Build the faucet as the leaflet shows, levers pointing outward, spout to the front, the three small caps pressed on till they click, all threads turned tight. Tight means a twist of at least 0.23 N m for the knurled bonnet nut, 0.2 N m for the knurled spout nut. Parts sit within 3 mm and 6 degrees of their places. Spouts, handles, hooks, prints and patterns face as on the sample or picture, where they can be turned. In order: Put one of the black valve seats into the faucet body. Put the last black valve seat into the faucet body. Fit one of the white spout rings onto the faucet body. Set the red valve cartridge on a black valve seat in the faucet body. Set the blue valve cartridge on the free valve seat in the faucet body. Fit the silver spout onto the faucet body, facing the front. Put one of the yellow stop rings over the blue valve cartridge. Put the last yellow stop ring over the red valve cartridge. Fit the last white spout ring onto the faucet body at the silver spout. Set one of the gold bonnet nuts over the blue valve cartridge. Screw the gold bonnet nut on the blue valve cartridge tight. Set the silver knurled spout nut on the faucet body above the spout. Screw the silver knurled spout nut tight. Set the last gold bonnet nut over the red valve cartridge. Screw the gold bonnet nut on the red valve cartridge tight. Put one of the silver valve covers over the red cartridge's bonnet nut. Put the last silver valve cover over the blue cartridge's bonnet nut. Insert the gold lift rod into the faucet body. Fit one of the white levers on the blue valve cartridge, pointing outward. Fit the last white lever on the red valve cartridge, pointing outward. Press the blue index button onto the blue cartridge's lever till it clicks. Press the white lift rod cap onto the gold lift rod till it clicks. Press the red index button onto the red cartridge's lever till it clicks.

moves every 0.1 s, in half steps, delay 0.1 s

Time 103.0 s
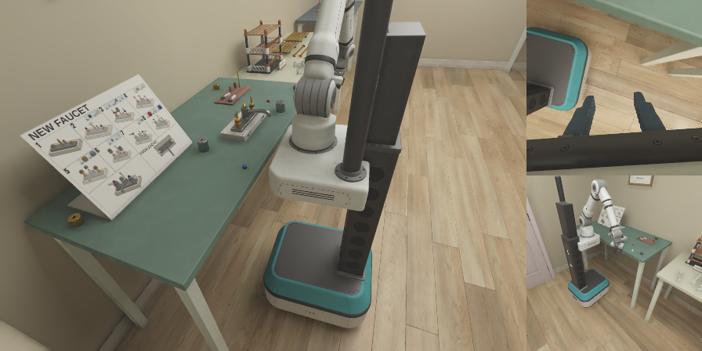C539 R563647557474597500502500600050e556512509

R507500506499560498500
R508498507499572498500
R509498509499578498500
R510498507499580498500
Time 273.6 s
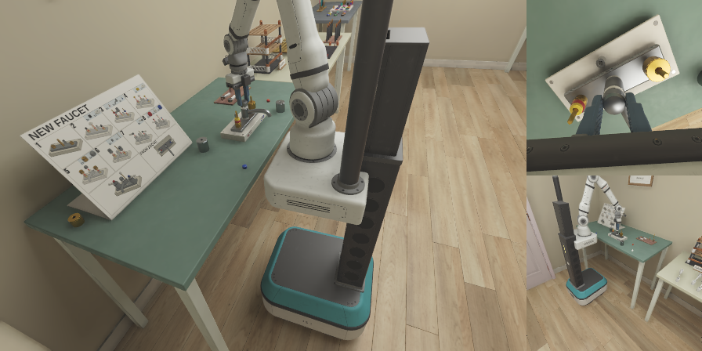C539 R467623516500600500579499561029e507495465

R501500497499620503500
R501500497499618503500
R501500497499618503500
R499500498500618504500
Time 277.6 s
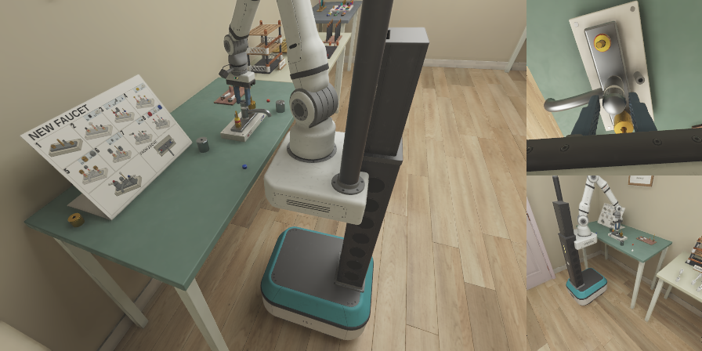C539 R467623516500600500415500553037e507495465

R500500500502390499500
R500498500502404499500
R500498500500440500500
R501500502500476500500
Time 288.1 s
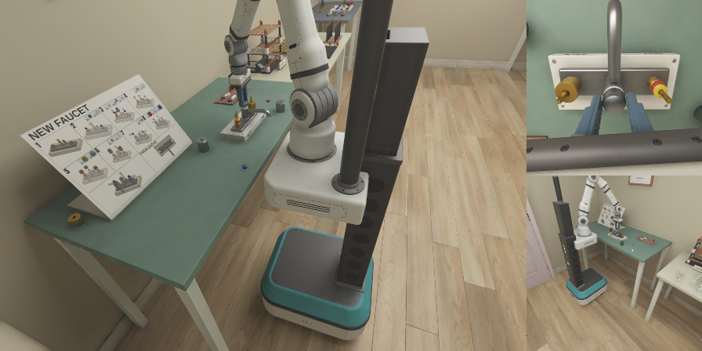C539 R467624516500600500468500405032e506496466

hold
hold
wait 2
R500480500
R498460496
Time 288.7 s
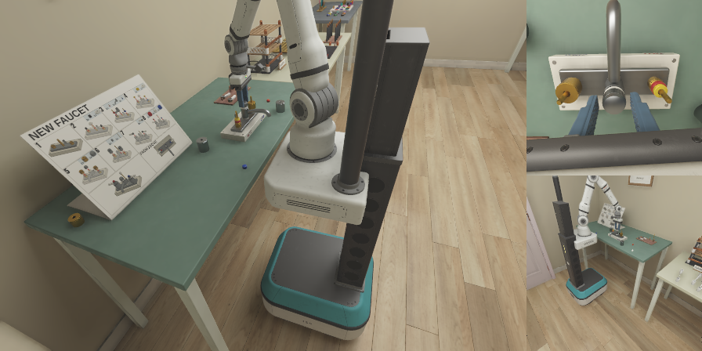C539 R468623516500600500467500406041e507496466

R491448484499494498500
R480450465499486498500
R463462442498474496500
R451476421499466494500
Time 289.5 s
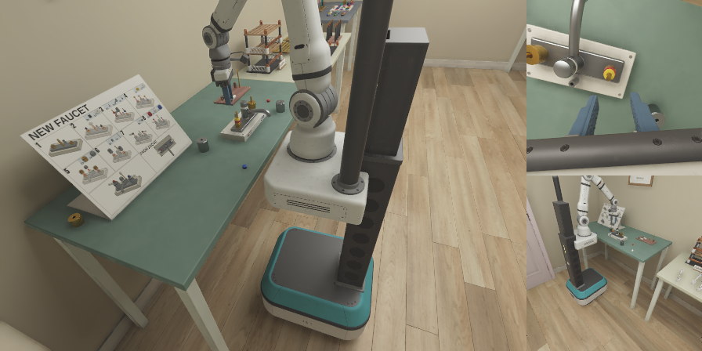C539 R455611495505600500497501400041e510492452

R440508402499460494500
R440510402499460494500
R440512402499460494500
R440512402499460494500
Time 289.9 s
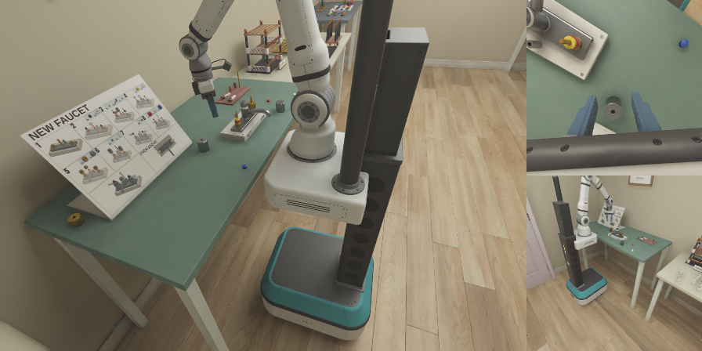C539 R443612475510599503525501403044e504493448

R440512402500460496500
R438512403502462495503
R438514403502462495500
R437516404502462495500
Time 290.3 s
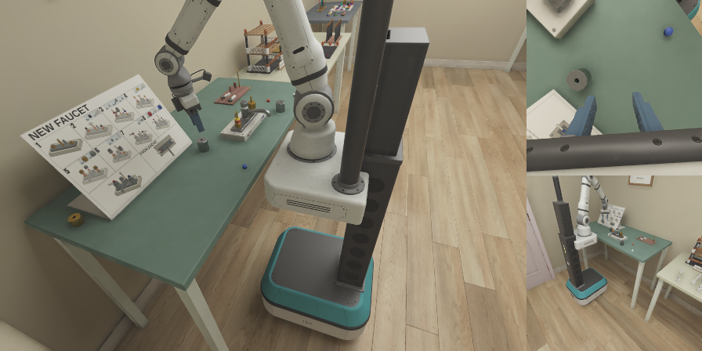C539 R432614458512599507548500412047e494495443

R437516404503462497500
R435516404505464496500
R433516405505464496500
R434516407505464496504
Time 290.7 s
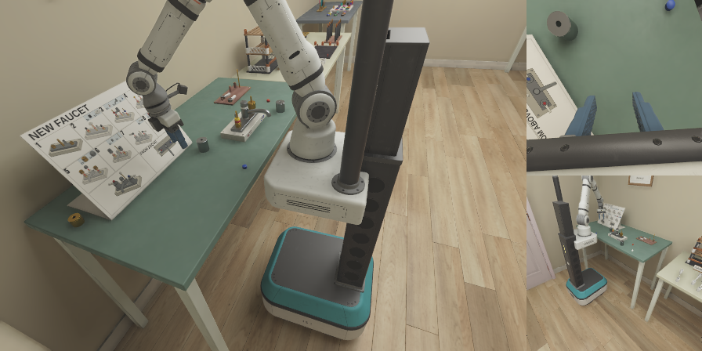C539 R418618436513598514572500430047e482501435

R433518410503464497500
R431518410505464496506
R429520411505464498500
R427520412506464499500
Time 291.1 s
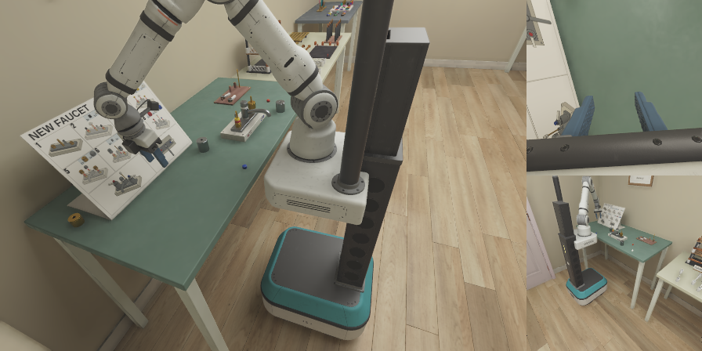C539 R404621417512597521587499451053e470509424

R425518416506464499500
R422516419508464499503
R416518422508462499500
R412520426508462499500
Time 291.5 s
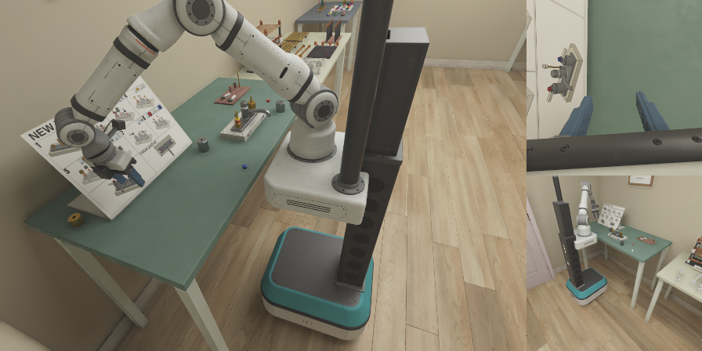C539 R388625399507596529597500475056e459521412

R407522435509462500500
R402524443512460501500
R397528457514458502500
R393532472517454503500
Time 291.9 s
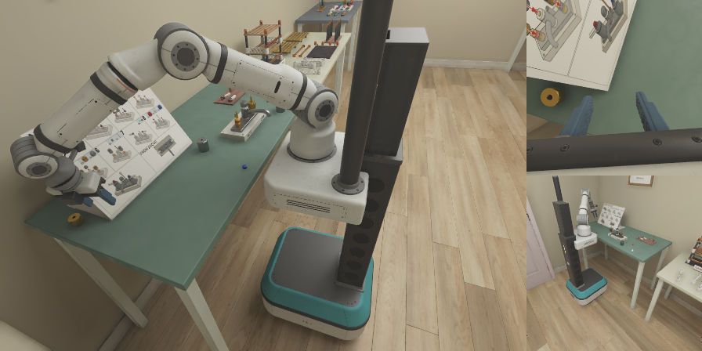C539 R372629387501594535600500499056e449540402

R395534495520454506500
R403530513521456508500
R428522521519466509500
R453516523514476507500
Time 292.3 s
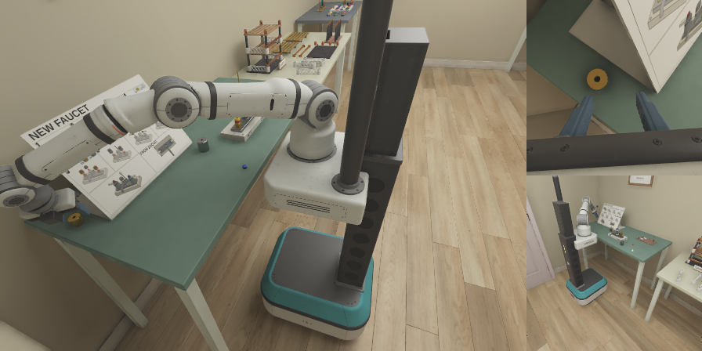C539 R349637382484588546594500534056e440564396

R478506514
R490500507
hold
R501500502
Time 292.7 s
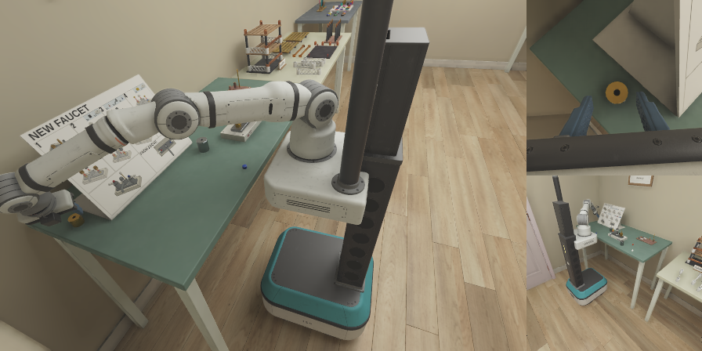C539 R343639385477584549590500544056e439569396

hold
hold
R499510503501498502495
R499522507501498502491
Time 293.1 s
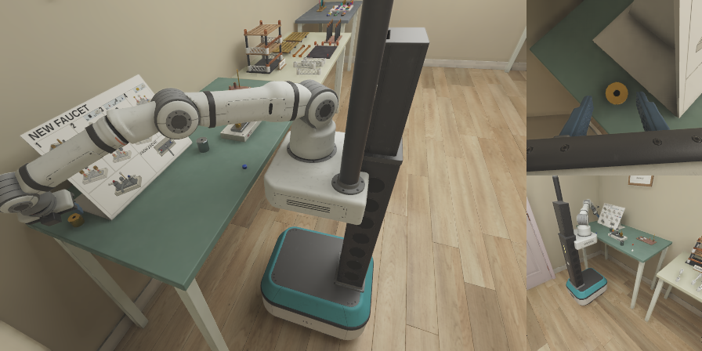C539 R343639386477584549590500544056e439569396

R499532512
R499536513
R499532512
R500524509500500500480
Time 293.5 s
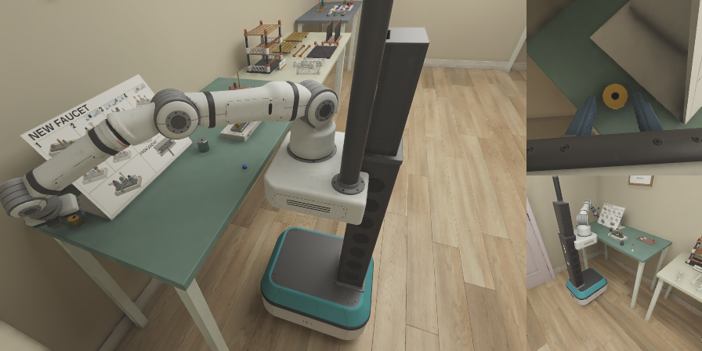C539 R342645388476584549590500544047e438570397

R500512504
R501506502
R500502500
hold
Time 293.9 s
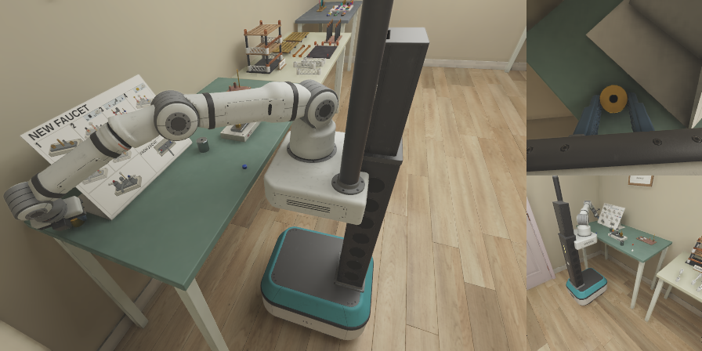C539 R342648389476584549590500544034e438571397

hold
R506492493499496498500
R515480484497490497500
R534462469491478495500
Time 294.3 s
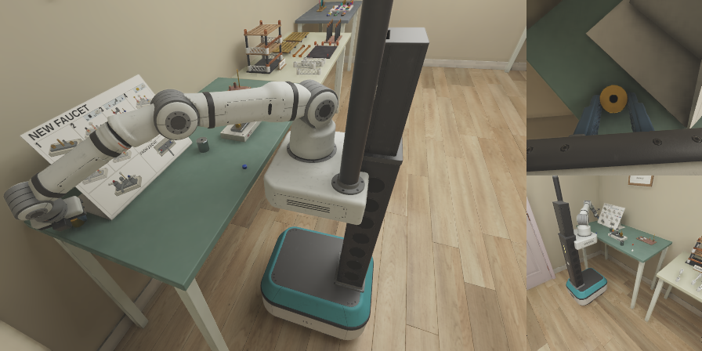C539 R343647388475584548589500546033e438570397

R555452457488468492500
R579446460486460489500
R592448471485454487500
R599450497484452485500
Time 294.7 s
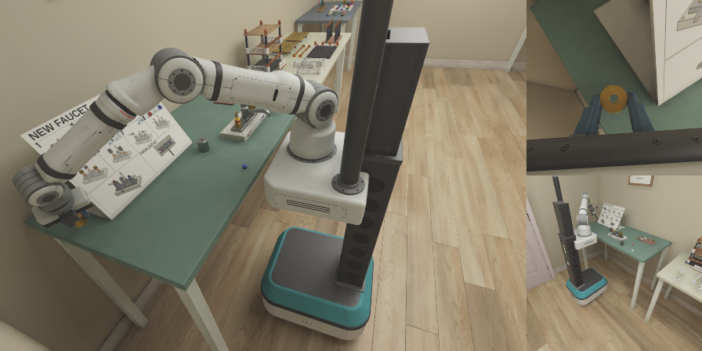C539 R355638380470589534575500566033e446548398

R602454517486450484500
R599462539492452486500
R593468555494452487500
R588474568497454488500
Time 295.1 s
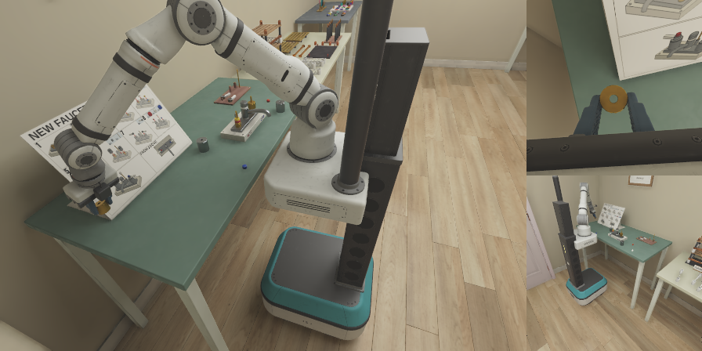C539 R373630383470594518552501585033e461522407

R582476575498456490500
R577480579499458494500
R573482583499460494500
R571484589500460496500
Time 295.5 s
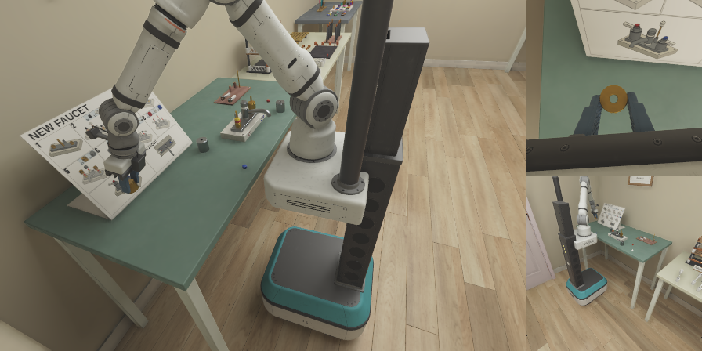C539 R390625398472596506522500597033e474508419

R569484590501460497500
R567486590502460499500
R565488591503460501500
R562488593503460501500
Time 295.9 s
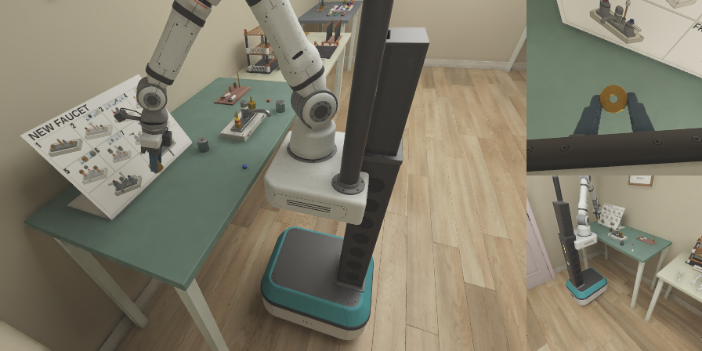C539 R405622416473596498494501600033e486499431

R562486593501460502500
R562486593500462504500
R560486594500462504500
R560488594500460504500
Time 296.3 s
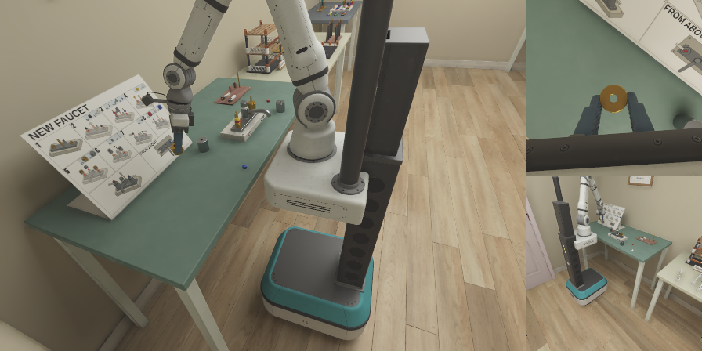C539 R419619437472595489465500594033e497494440

R558488594500460504500
R560490594499460507500
R560490594497460508500
R560490594494460507500
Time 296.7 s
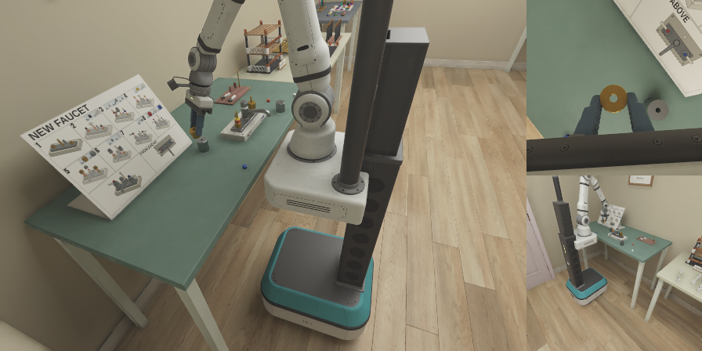C539 R431617456472594480440500580033e506492446

R559490596494460507500
R561492595494460505500
R563492595492460506500
R562494593490458507500
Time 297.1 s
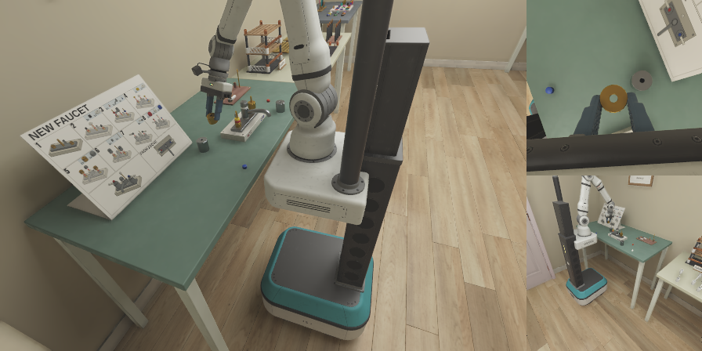C539 R442615473474591469423500564033e509493453

R562496593489458505500
R561502587489462505500
R556510576488466503500
R540518554490474502500
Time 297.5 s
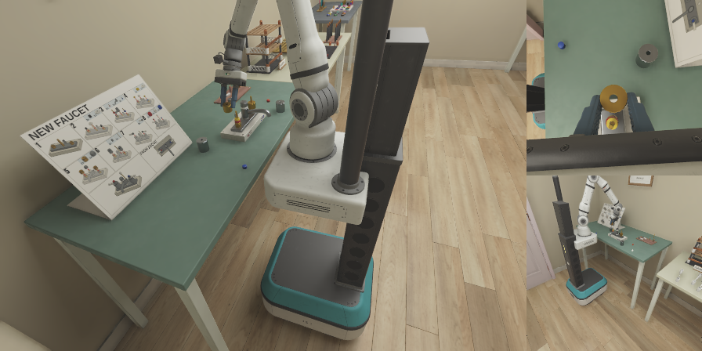C539 R456614494480586453408499538033e507496466

R525522535494482501500
R511516515
hold
hold
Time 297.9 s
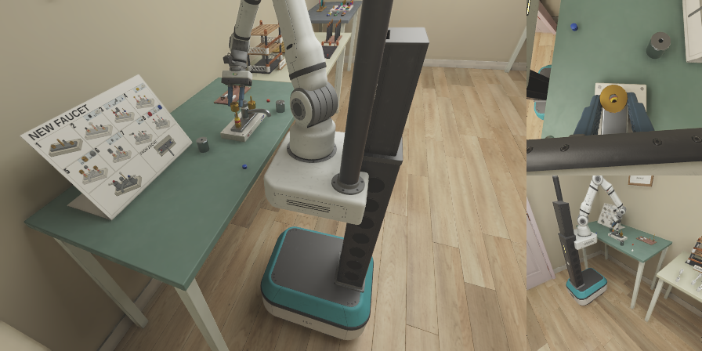C539 R460618500484584448404499528033e504500476

R500498500
hold
R501502502
R501506502
R501512502497500499500
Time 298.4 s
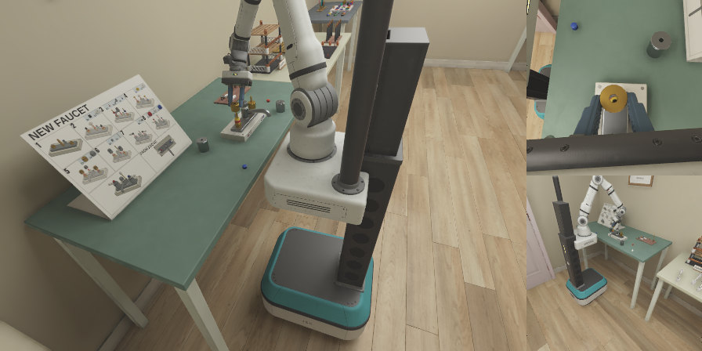C539 R460618500484584448404500528033e504500476

R502520499
R500532500500500500500
R500540500
R500544500
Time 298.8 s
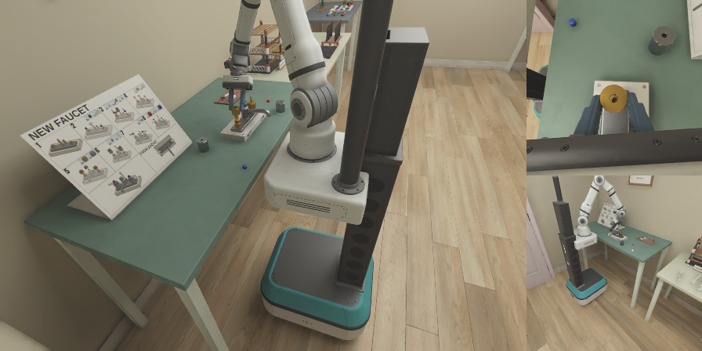C539 R460622500485584447404500528033e502501479

R501544502
R501534502
R500522500
R500510500
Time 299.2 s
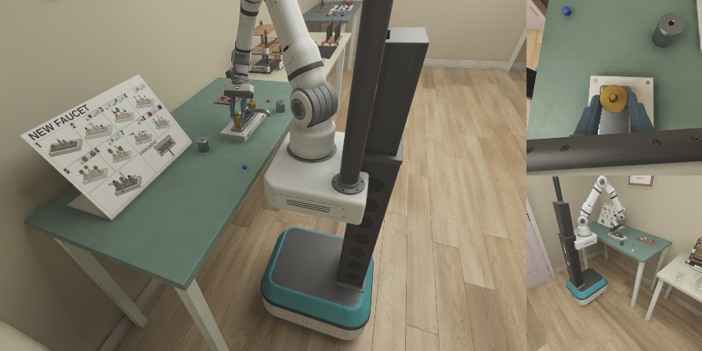C539 R460631500485584448404500528033e499505484

R500504500
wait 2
R500500500500500500510
R500498500500500500509
hold
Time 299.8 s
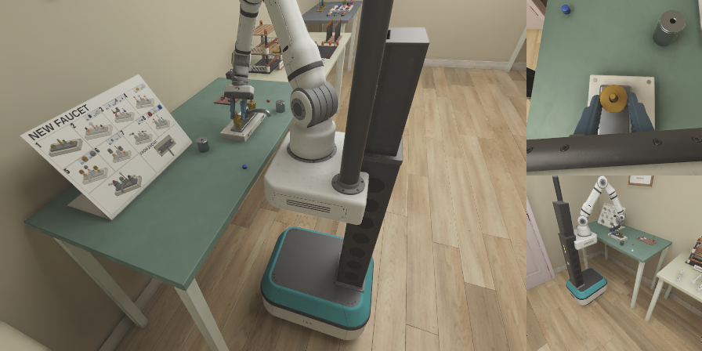C539 R461632500485584448404500528033e498506485

hold
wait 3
R500500500506500499500
R500500500512500497500
R499500498520500495500
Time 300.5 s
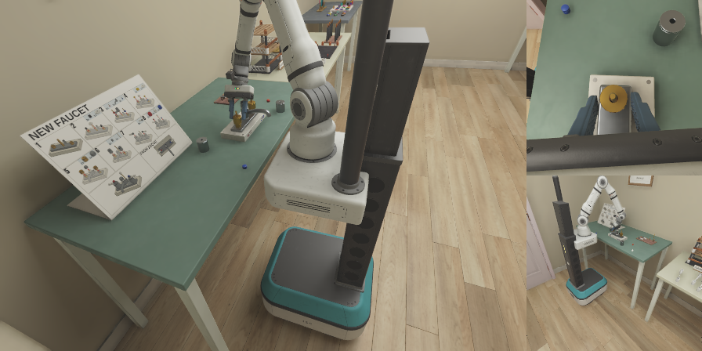C539 R461632500485585449404500528042e498505484

R499504498527500492500
R500504500533500490500
R502504499534500489500
R500502500536500488500
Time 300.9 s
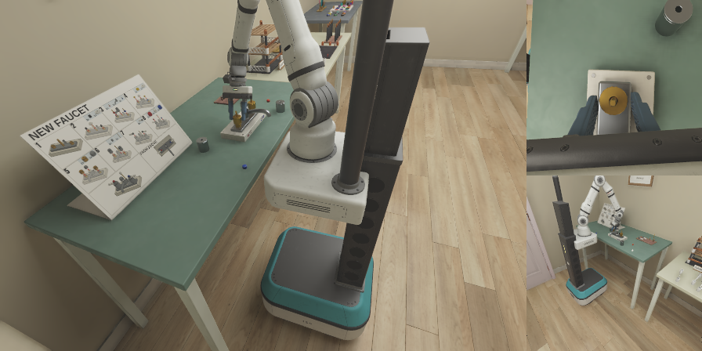C539 R460632500489592462404500528042e499501477

R500502500537500490500
R500500500533500491500
R500500500529500491500
R498502501522500495500
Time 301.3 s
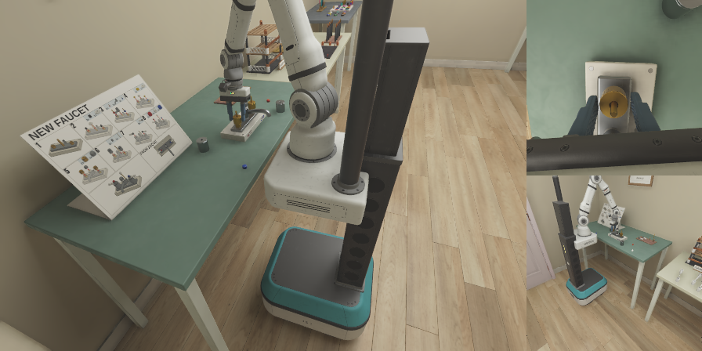C539 R460633500496599486404500528042e500498467

R498504501514500496500
hold
hold
hold
